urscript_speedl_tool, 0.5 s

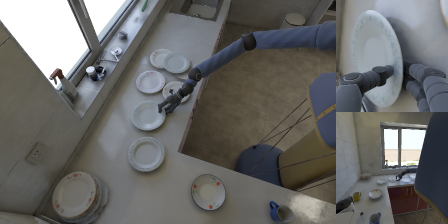R -73 1223 738, -67 72 -20, 69 70 20, 0, tips 0 -7 174, 15 13 178, -15 13 179. Base. Camera 1253, -2 86 51, 100 2 0

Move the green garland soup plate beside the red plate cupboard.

speedl(in_tool([0.000, -0.007, -0.002, 0.00, 0.00, 0.00]), a=5)
rq_move(254)
set_thumb([0.000, -0.055, 0.033])
set_index([0.000, 0.031, 0.011])
set_middle([0.000, 0.051, 0.022])
set_base([0.000, 0.000, 0.000])
